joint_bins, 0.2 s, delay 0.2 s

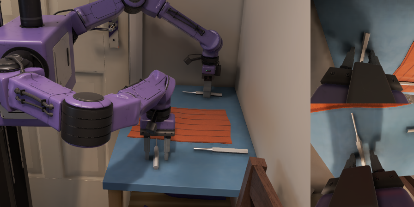R joints 93 50 79 121 -63 -98 11, 415 -149 794, -1 0 -100, 100 -2 -1, 44. L joints 118 24 20 65 -15 -69 16, 620 330 793, 0 0 -100, -19 -98 0, 44. Torso joints 635. Base. Camera 402 -1087 1377, 1 91 -41, 100 0 2

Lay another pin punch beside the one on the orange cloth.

128 128 128 128 128 128 128 0 128 128 128 128 128 128 128 119 128 128 128 128
